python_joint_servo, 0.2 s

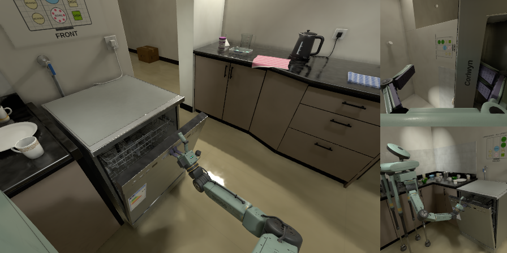R joints 26 53 -109 85 50 53 -81, 679 414 806, 22 79 57, 5 57 -82, 118. Torso joints 607. Base. Head 32 39. Camera 230 45 1348, 66 41 -63, 52 -85 0
arm.servo_j([0.447, 0.922, -1.899, 1.484, 0.874, 0.920, -1.419])
arm.gripper.move(0.118)
torso.move(0.607)
base.move(0.000, 0.000, 0.000)
head.move(0.550, 0.681)

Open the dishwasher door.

arm.servo_j([0.521, 0.919, -1.958, 1.500, 0.848, 0.953, -1.419])
head.move(0.549, 0.681)
